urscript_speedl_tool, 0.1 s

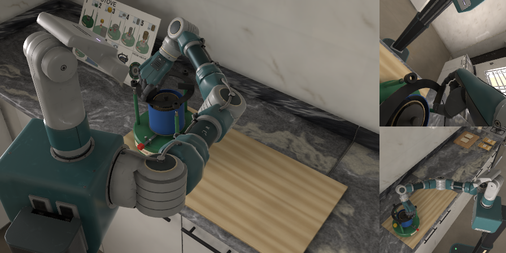R -127 887 1121, -26 94 21, -62 0 -78, 31, tips 16 15 124, 16 77 125, 6 45 62, -11 42 56, -22 42 51. Base. Camera 1150, 0 68 74, 100 0 0

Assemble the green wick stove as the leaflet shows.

speedl(in_tool([0.003, -0.001, 0.002, 0.00, 0.00, -0.05]), a=5)
rq_move(213)
set_thumb([0.000, 0.000, 0.000])
set_index([0.000, 0.000, 0.000])
set_middle([0.000, 0.000, 0.000])
set_ring([0.000, 0.000, 0.000])
set_little([0.000, 0.000, 0.000])
set_base([0.000, 0.000, 0.00])
